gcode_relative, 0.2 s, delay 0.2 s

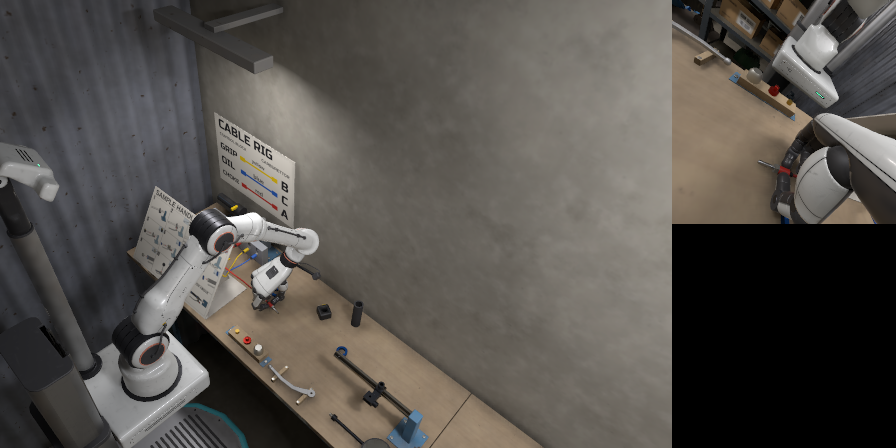R 517 -3 -2, 1 9 -100, -98 22 1, 0, tips 25 52 153, 26 81 156, 9 62 100, -14 57 90, -30 56 81. Base. Camera -222 -851 1439, 58 46 -68, 67 -74 8

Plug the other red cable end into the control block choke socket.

G91 G1 X0.1 Y-0.7 Z12.6
M100 (middle) 0.1 0.1 -3.5
M100 (ring) 0.1 1.1 -2.6
M100 (little) -0.6 0.9 -2.4
